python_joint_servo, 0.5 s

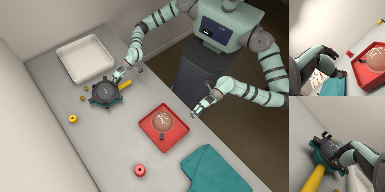R joints 52 45 -31 93 38 -81 74, 671 -258 86, 32 -8 -94, 93 -14 33, 0, tips 13 35 104, 18 47 105, 3 47 106. L joints 50 66 -41 128 34 -79 94, 564 199 168, 55 -5 -83, -83 7 -55, 50, tips 13 -8 104, 18 -70 106, 3 -71 105. Torso joints 197. Base. Camera 994 243 979, -36 -32 -88, -67 74 1
right.servo_j([0.902, 0.780, -0.542, 1.618, 0.667, -1.405, 1.295])
right.gripper.move(0.000)
right.move_thumb(0.013, 0.035, 0.104)
right.move_index(0.018, 0.047, 0.105)
right.move_middle(0.003, 0.047, 0.106)
left.servo_j([0.877, 1.148, -0.711, 2.242, 0.597, -1.374, 1.634])
left.gripper.move(0.050)
left.move_thumb(0.013, -0.008, 0.104)
left.move_index(0.018, -0.070, 0.106)
left.move_middle(0.003, -0.071, 0.105)
torso.move(0.197)
base.move(0.000, 0.000, 0.000)

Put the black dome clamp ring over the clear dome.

right.servo_j([0.887, 0.779, -0.543, 1.614, 0.657, -1.384, 1.295])
right.move_thumb(0.018, 0.072, 0.079)
right.move_index(0.015, 0.018, 0.086)
right.move_middle(0.004, 0.029, 0.094)
left.move_thumb(0.013, -0.007, 0.105)
left.move_index(0.018, -0.070, 0.105)
